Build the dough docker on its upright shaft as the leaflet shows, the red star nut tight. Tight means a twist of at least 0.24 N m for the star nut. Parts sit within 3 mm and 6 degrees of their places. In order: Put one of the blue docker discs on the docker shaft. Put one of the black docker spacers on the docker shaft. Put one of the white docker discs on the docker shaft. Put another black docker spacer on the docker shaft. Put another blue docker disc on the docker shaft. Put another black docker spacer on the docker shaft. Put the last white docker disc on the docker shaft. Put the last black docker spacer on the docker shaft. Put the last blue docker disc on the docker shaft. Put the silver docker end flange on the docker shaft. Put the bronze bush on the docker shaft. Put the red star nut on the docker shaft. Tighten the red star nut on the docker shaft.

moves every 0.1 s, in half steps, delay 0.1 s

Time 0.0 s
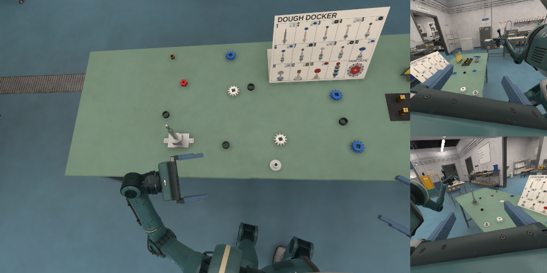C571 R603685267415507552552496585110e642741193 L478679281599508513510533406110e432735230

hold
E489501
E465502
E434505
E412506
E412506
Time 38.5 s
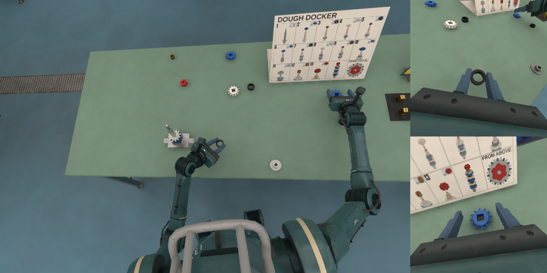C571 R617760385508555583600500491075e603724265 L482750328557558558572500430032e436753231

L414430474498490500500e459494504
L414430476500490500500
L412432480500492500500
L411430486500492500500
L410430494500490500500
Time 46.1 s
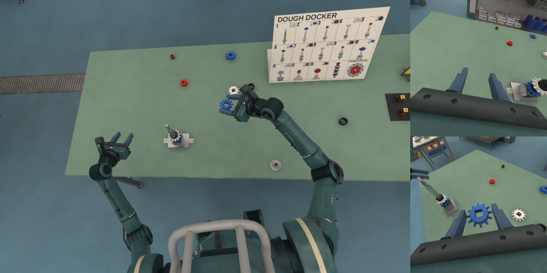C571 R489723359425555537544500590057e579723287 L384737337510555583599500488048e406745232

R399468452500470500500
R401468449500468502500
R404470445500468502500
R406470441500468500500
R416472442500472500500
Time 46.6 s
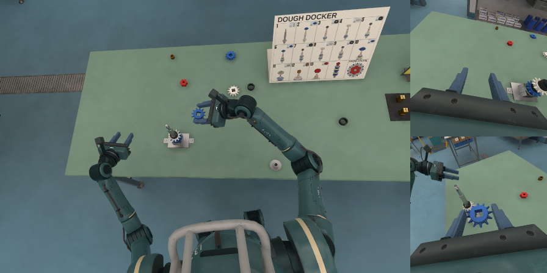C571 R463715346418555514517500599057e562720296 L384737337510555583599500488048e406745232

R431476450500476500500
R454486465500484500500
R479492486
hold
hold
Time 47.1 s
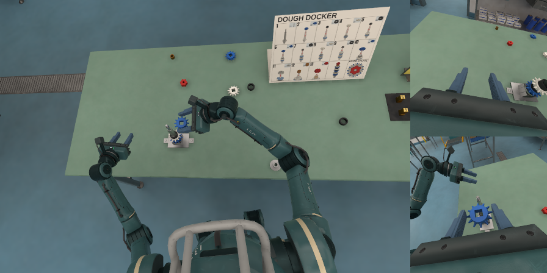C571 R450711337417555502503500600057e551716299 L384737337510555583599500488048e406745232

hold
R478500500
R452500501e457494503
R437500501e445492502
R441502502
R454504501
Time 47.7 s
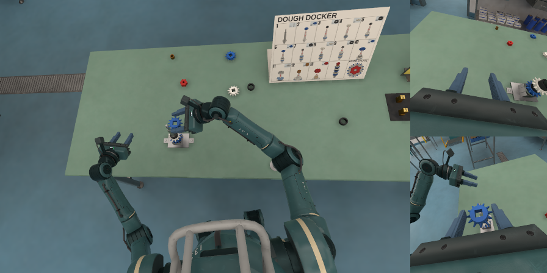C571 R442711337417555502502500600057e544715299 L384737337510555583599500488048e406745232

R466508502
R480508502
R490510501
R498518500500502500500
R500532500
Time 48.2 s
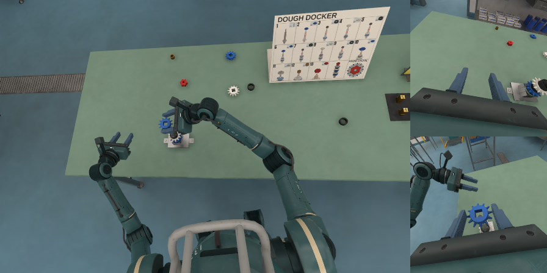C571 R434713338417555502503500600057e537714299 L384737337510555583599500488048e406745232

R500550500
R500562502
R500562500
R500554500
R500562500
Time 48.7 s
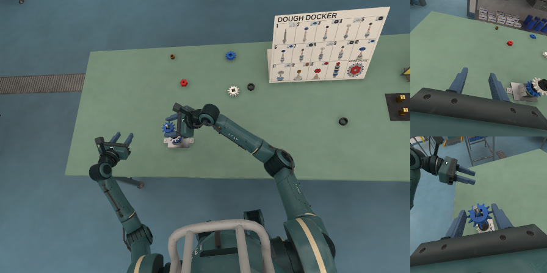C571 R434725338417555503503500600057e538720296 L384737337510555583599500488048e406745232

R500576500
R500564500
R500540500
R500520500
hold
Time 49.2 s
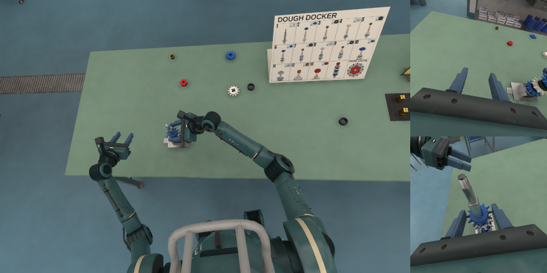C571 R434740337417555503503500600057e539725293 L384737337510555583599500488048e406745232

hold
R500500500500500500515
hold
hold
hold
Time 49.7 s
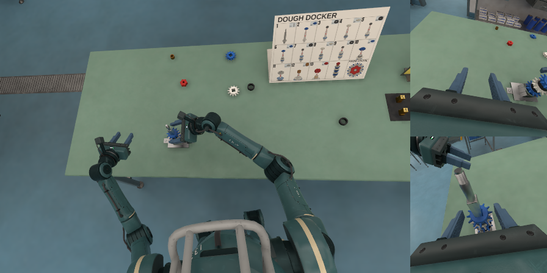C571 R434741337417555502503500600071e539726292 L384737337510555583599500488048e406745232

R506498501
R528486501
R557472498500500500479e546508499
R583458497500504500500
R597454495500510500500
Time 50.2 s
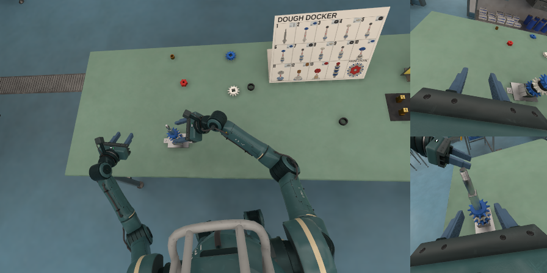C571 R441737337417555503503500600064e544726292 L384737337510555583599500488048e406745232

R603450493500518500500
R604452491498522500500
R605450494498526500500
R605450494498526498500
R605450494498526498500e581488475
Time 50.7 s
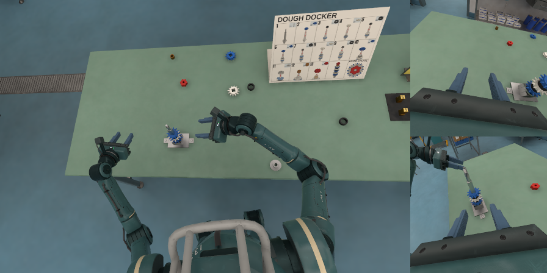C571 R468724336419555518522500598051e568727289 L384737337510555583599500488048e406745232

R605450494498526500500e578486470
R605452494498526500500
R607450494500526500500
R607454494500526498500
R609458494498528498500
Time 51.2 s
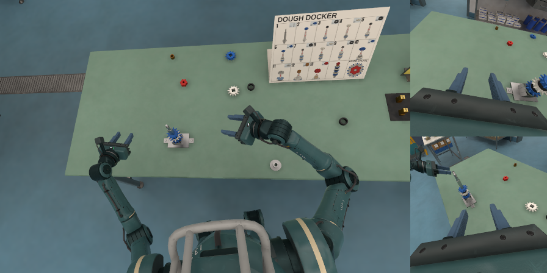C571 R496711334425555537544500590051e589722282 L384737337510555583599500488048e406745232

R611468496498528500500
R615476501498530500500
R618486503498530500500
R618496505498530500500e568458415
R614508509500530498500e544492416
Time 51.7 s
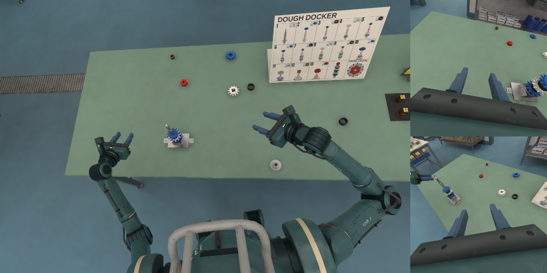C571 R526705334438556554566501575051e611711266 L384737337510555583599500488048e406745232

R611518512500530498500e519524424
R613530515500530500500
R615542517498530500500
R613554519498532498500
R608560520498530498500
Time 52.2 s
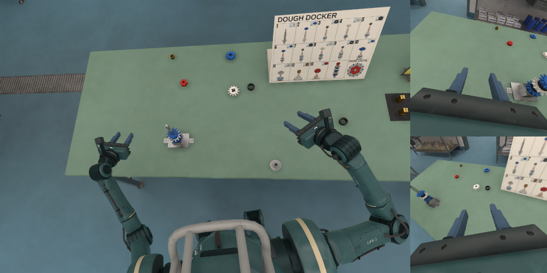C571 R555711337454557568583501555051e615717246 L384737337510555583599500488048e406745232

R604564522500530500500
R602568521500528500500
R600568521500528498500
R600568521498528498500
R598568519498528500500
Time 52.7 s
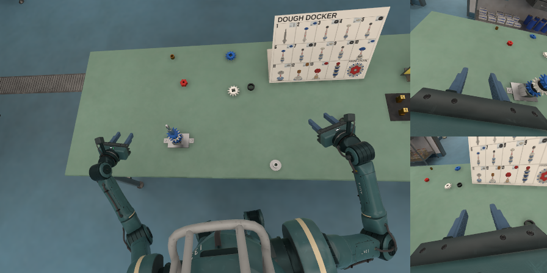C571 R581728342473557577594500533051e610728233 L384737337510555583599500488048e406745232

R598568519500528500500
R600568519500528500500
R598566519500528498500
R597568519500528498500
R592570520500526500500
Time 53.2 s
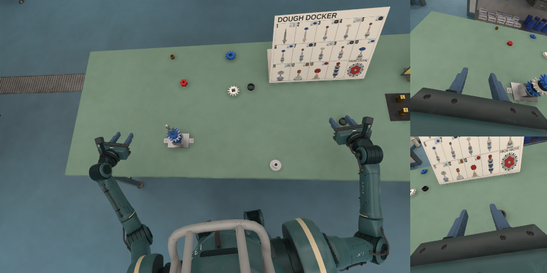C571 R607746347492558581600500509051e606732229 L384737337510555583599500488048e406745232

R568568526500518500500
R535560528500510500500
R514538522
R503514508
hold
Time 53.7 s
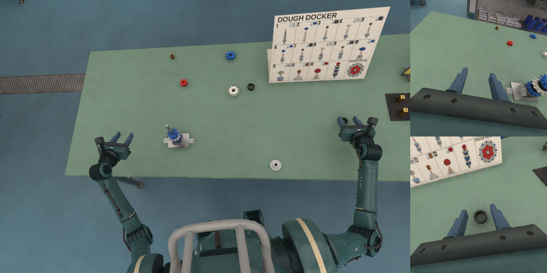C571 R619760352501558582600500498051e603735234 L384737337510555583599500488048e406745232

R500500500
hold
R500502502
R498512502
R498524504
R500530504
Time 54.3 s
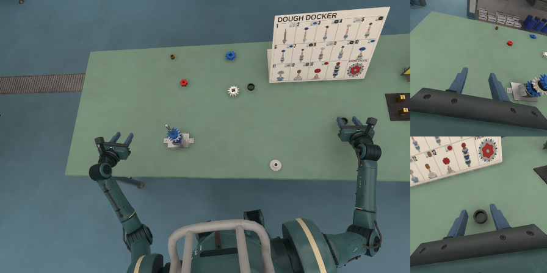C571 R619762353501558582600500498051e602736234 L384737337510555583599500488048e406745232

R500528502
R498518502
R500506500
R500500500
R500500500498500500460
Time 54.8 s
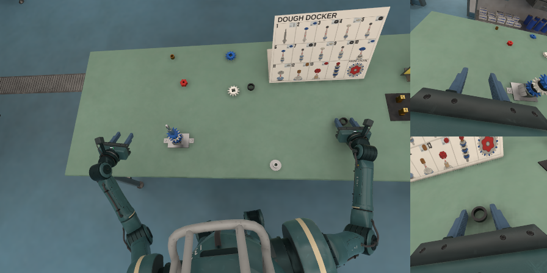C571 R619766353501558582600500498051e601737235 L384737337510555583599500488048e406745232

R500500500498500500460
R500500500500500500460
R500500500500500500462
hold
hold
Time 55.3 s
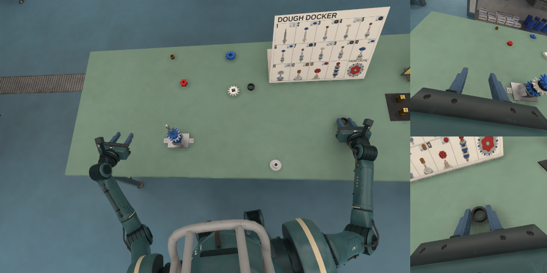C571 R619766353501558581600500498033e601737235 L384737337510555583599500488048e406745232

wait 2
R492470499
R476444497500496500500
R442440494500490500500
R409458490500482500500
R388466490500478500500
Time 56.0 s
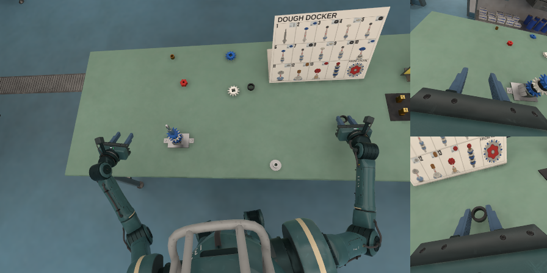C571 R613758353499558581600500501033e603736234 L384737337510555583599500488048e406745232

R384468489500476500500
R386470489500478500500
R387470487500478502500
R385470487500478502500
R387468487500476500500
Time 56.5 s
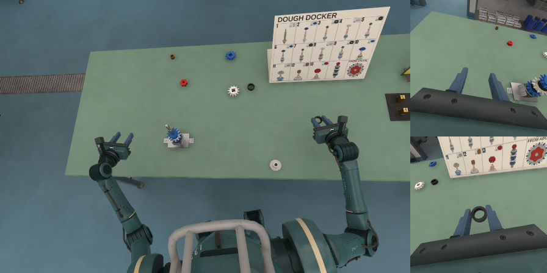C571 R584749350484558580598500520033e601737234 L384737337510555583599500488048e406745232

R386468489502476500500
R387468487500478500500
R387470487500478500500
R387468487500478502500
R387470487500478502500
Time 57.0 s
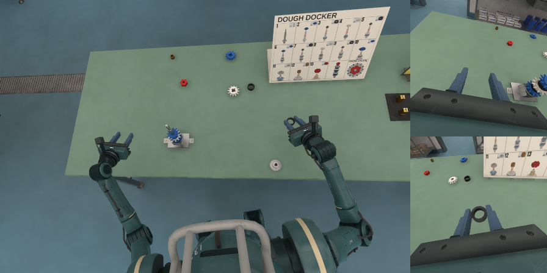C571 R554741347468558575592499539033e599738241 L384737337510555583599500488048e406745232

R389470486500478500500
R387468485500476500500
R387468487500476502500
R389468488500478502500
R387468485500478500500e441508564
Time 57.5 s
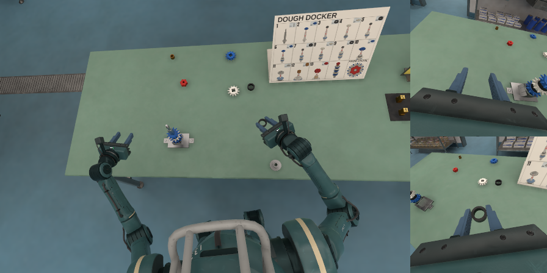C571 R525733343454558567582500557033e591740256 L384737337510555583599500488048e406745232

R389468486500478500500e435506563
R389470486500478500500e431502561
R389470486500478502500e429496557
R389468486500478502500e426492554
R389468486500478500500e424486552
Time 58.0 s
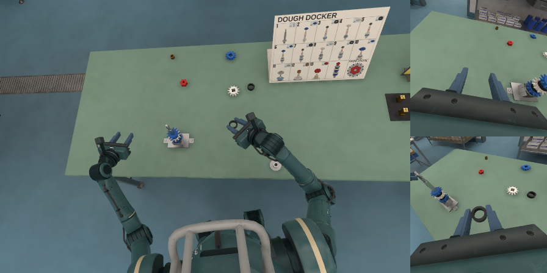C571 R495725340442558557570500572033e574740272 L384737337510555583599500488048e406745232

R389468486500478500500e422482550
R389468486500478500500e421478543
R389468486500478502500e419476539
R391470486500478502500e422472534
R395470486500478502500e424470530
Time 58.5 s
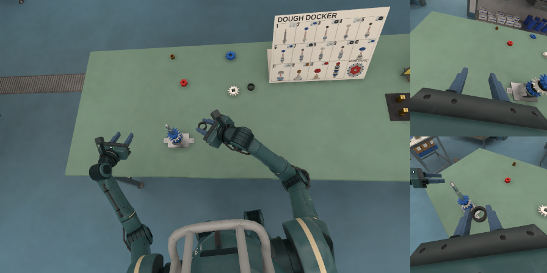C571 R466717336432558544554500584033e553735285 L384737337510555583599500488048e406745232

R409472488502482500500e433470523
R429478490502486500500
R460488494
hold
hold
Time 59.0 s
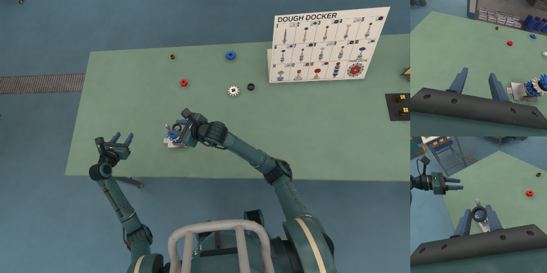C571 R445711333426558534542499591033e538728290 L384737337510555583599500488048e406745232

hold
hold
R500500500
R487500505
R466500514
R453502521
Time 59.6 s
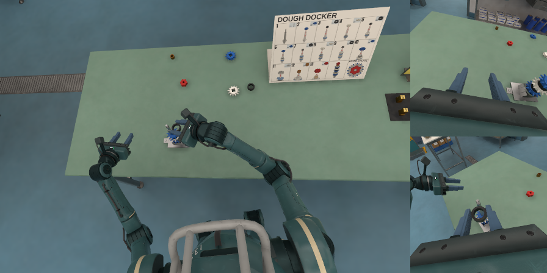C571 R444711334426558534542500591033e537728290 L384737337510555583599500488048e406745232

R453504521
R464506516
R477508509
R488520503
R496540502
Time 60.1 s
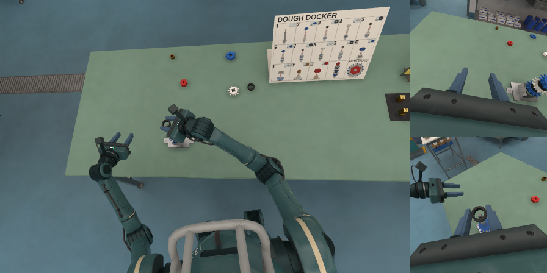C571 R434712338426558534542499591033e530724291 L384737337510555583599500488048e406745232

R500558502
R502564502
R500568500e511534473
R500574498
R500570500
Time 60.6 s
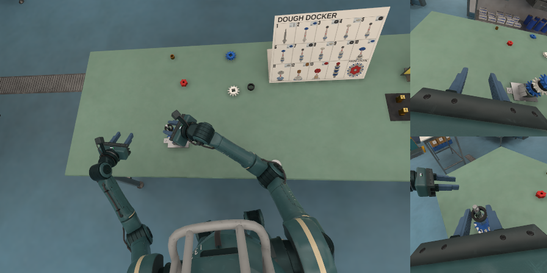C571 R434726338426558534542499591033e532731287 L384737337510555583599500488048e406745232

R500552500
R500530500
R500512500
hold
hold
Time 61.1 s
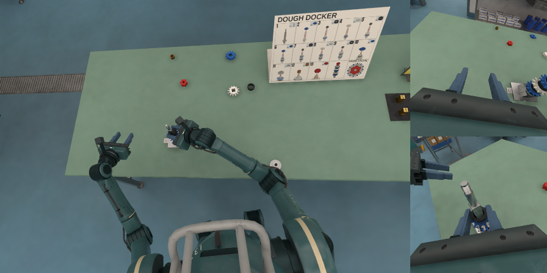C571 R434738338426558534542499591033e534735283 L384737337510555583599500488048e406745232

R500502500500500500515
hold
R500500500
hold
R515492494
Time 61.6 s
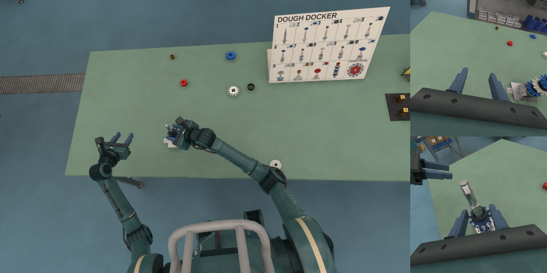C571 R434738338426558534542499591048e534735283 L384737337510555583599500488048e406745232

R540478482
R563474493500504500527
R576484525500512500500
R576502561500522502500
R565518588500526502500
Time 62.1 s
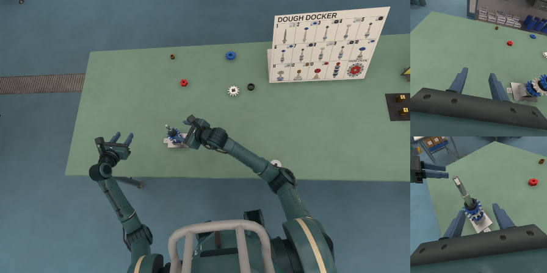C571 R447734340428558539547499588066e543737283 L384737337510555583599500488048e406745232

R555528603500528500500
R555530607502530500500
R563532604502532502500e502498502
R570532596502532502500
R579532589502530500500
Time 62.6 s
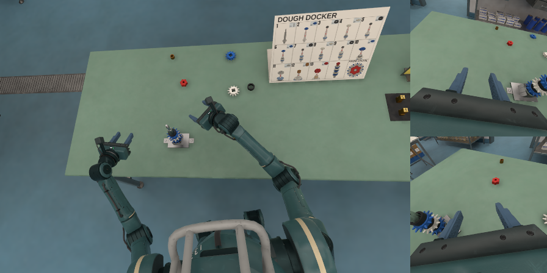C571 R463741366440556557568500573075e547736284 L384737337510555583599500488048e406745232

R587532584502532500500
R592530575502532502500
R597532567502530502500
R600532563500530500500
R602534562500530500500
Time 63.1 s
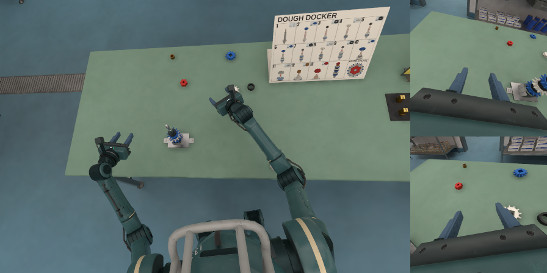C571 R487749386457555571586500552075e551735285 L384737337510555583599500488048e406745232

R580540557502524500500
R547550549502516500500
R516544534
R500522514500502500500
hold
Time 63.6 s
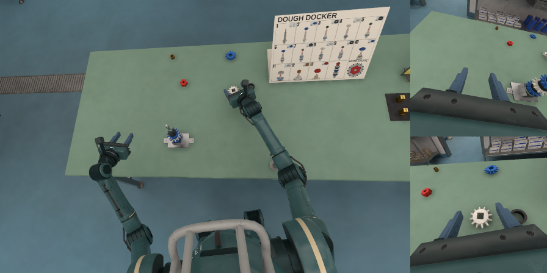C571 R501760398468554577592500538075e551733287 L384737337510555583599500488048e406745232

R498498500
hold
R498508502
R498520502
R498528504
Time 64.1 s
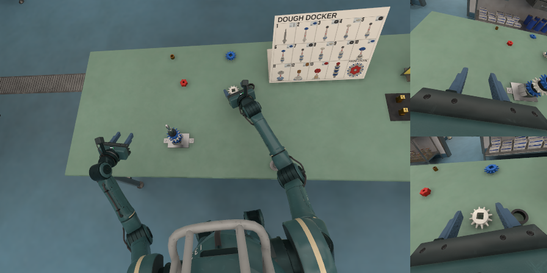C571 R501761398468554577592500538075e551733287 L384737337510555583599500488048e406745232

R498528504
R498520502
R500510500
hold
hold
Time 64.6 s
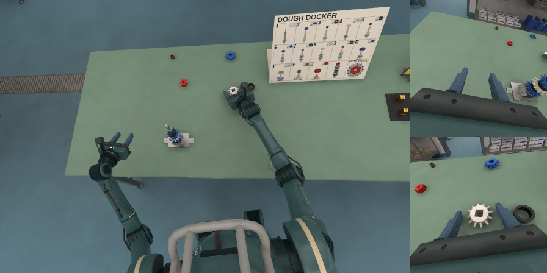C571 R501766399468554578592500538075e549733287 L384737337510555583599500488048e406745232

R502502500500500500460
R502502500500500500460
R500502500500500500460
R498502500500500500460
R498502500500500500490
R500502500500500500490
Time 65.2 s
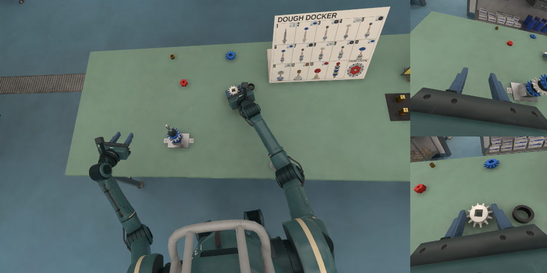C571 R501766399468554578592500538057e549733287 L384737337510555583599500488048e406745232

R500502500500500500490
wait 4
R499472492498498500500
R498444482498494500500
R496432461502482500500
R493448441502468500500
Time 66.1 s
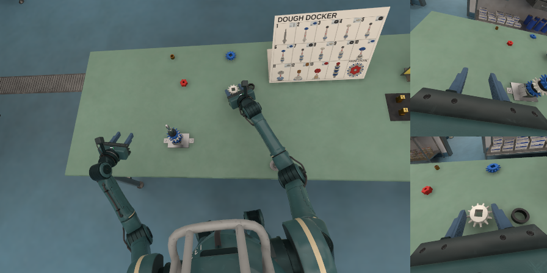C571 R500759396466555576591500541057e551733287 L384737337510555583599500488048e406745232

R487464438500458500500
R482470448500456500500e547492497
R473470453500458500500
R467466452500458502500
R460460447500458500500
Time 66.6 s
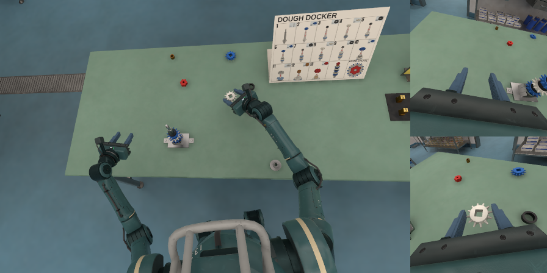C571 R496750382442555560572500570057e565733284 L384737337510555583599500488048e406745232

R452454444500458500500
R442448441500460500500
R434444438500460500500
R427440435500460500500
R423436435500460502500
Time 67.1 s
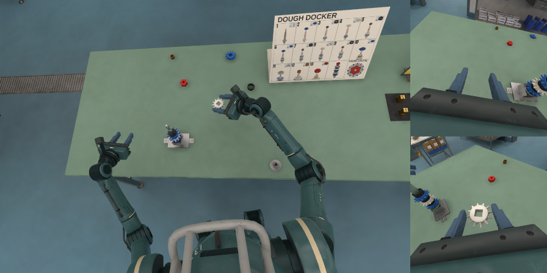C571 R482737367424555535542500591057e566729288 L384737337510555583599500488048e406745232

R423436437500460502500
R426440441500460500500e451474529
R432446446500460500500
R435448449500460500500
R439450449500460500500
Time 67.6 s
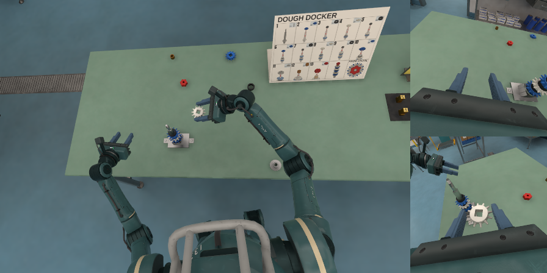C571 R462722351416554506507500600057e555722295 L384737337510555583599500488048e406745232

R441452451500462500500
R450460458500468500500
R461468468500474500500
R480482482500486500500
hold
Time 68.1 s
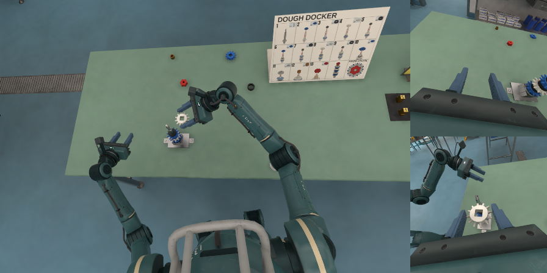C571 R449711341418555481478500598057e542713301 L384737337510555583599500488048e406745232

hold
hold
R478500496
R455500491
R439500487
R443502488
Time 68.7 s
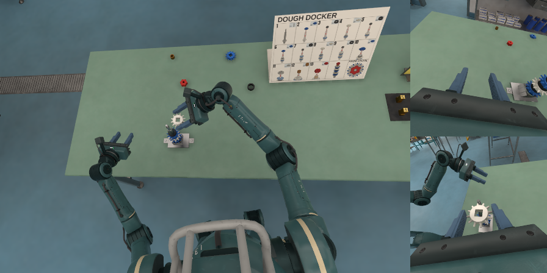C571 R445711339418555481478500597057e538711301 L384737337510555583599500488048e406745232

R455506489
R469508492
R482508496
R490510499
R496518500
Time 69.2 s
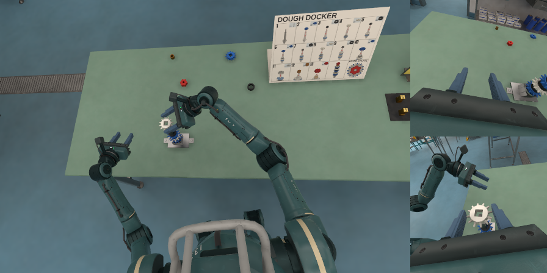C571 R434712337418555481478500598057e531710300 L384737337510555583599500488048e406745232

R498528500
R500542500e497524488
R500554500
R500552500
R502546502
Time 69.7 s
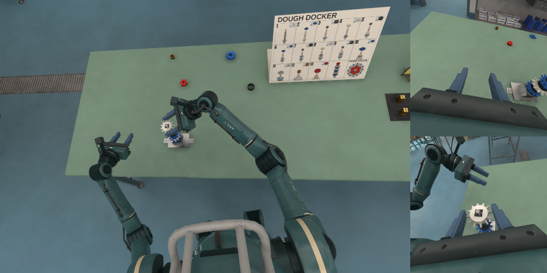C571 R434721337418555481478500597057e531714298 L384737337510555583599500488048e406745232

R502546502
R500550500
R498542500
R500530500
hold
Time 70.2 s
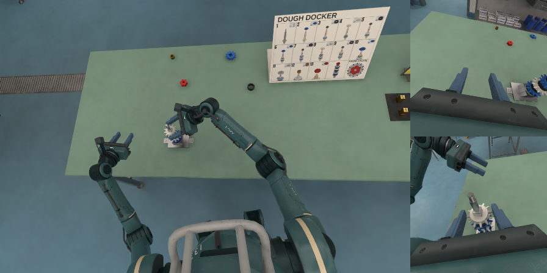C571 R434733337418555481478500597057e531719295 L384737337510555583599500488048e406745232

R500504500
hold
hold
R500502500500500500515
hold
hold
